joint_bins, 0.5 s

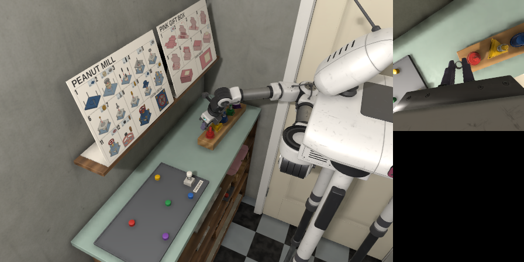R joints 89 99 -83 126 -99 76 -124, 675 -185 137, 40 -11 -91, -27 -96 0, 17. Torso joints 613. Base. Camera 233 817 1015, 34 -69 -64, -90 -44 1

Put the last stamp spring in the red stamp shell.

145 124 126 122 128 123 108 0 128 128 128 128
